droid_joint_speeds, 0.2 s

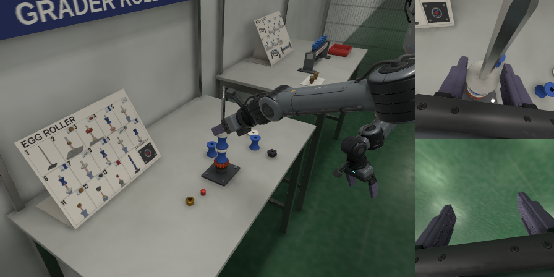R joints -15 -6 -51 76 13 -89 172, 85 63 640, -40 -8 -91, 69 -69 -24, 94. L joints 68 65 -96 98 -14 -11 -98, 609 299 935, 68 -35 -64, -46 -89 0, 50. Torso joints 463. Base. Camera 337 1112 1450, 31 -78 -55, -93 -37 0

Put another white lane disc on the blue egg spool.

[0.00, 0.00, 0.00, 0.00, 0.00, 0.00, 0.00, 0.00, 0.00, 0.00, 0.00, 0.00, 0.00, 0.00, 0.00, 0.28, 0.000, 0.000, 0.000, 0.00]
